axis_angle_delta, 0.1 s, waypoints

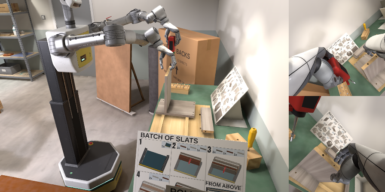R 708 -10 1061, -4 -20 -98, 100 -1 -4, 40, tips 14 22 135, 25 79 135, 6 79 136, -11 79 132. L 723 169 1176, -1 -3 -100, -98 19 0, 35, tips 14 -24 134, 22 -76 136, 6 -76 135, -12 -68 131. Base. Camera 846 -1300 1509, -20 87 -45, 98 21 -3

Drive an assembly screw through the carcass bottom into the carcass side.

right position: 0.6 2.8 -0.6; rotation: -0.64 -0.66 -0.40 1.9; gripper: 4.0; thumb: 0.0 0.0 0.0; index: 0.0 0.0 0.0; middle: 0.0 0.0 0.0; ring: 0.0 0.0 0.0
left position: 0.2 -0.7 0.6; rotation: 0.06 -0.27 0.96 0.8; gripper: 2.0; thumb: -0.3 -5.0 -2.4; index: -0.1 3.4 -1.4; middle: 0.0 2.0 -0.9; ring: 0.0 0.0 0.0
base: 0.0 0.0 0.0
